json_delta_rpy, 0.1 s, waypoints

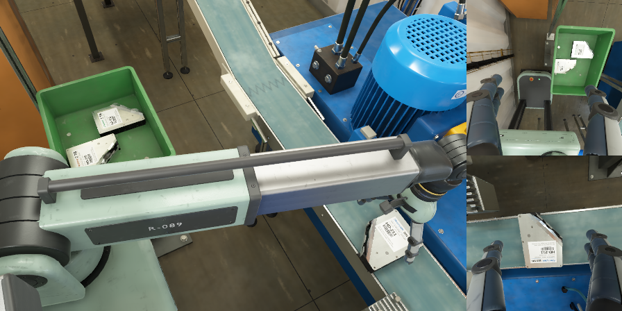R -128 -769 816, -2 10 -99, 100 -5 -3, 126, tips 0 -76 146, 12 74 147, -12 74 147. L 531 -97 1066, 0 0 -100, 0 -100 0, 126, tips 0 75 145, 12 -74 147, -12 -74 147. Camera -241 -299 1523, 49 -29 -82, -45 -89 5

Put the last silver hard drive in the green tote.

{"right": {"position": {"x": -9.1, "y": -5.3, "z": 0.1}, "rotation": {"roll": 0.1, "pitch": -0.1, "yaw": 0.1}, "thumb": {"thumb_x": 0.0, "thumb_y": 0.1, "thumb_z": 0.1}, "index": {"index_x": 0.0, "index_y": -0.6, "index_z": 0.5}, "middle": {"middle_x": 0.0, "middle_y": -0.1, "middle_z": 0.1}}, "left": {"position": {"x": 1.0, "y": 0.2, "z": -0.6}}}
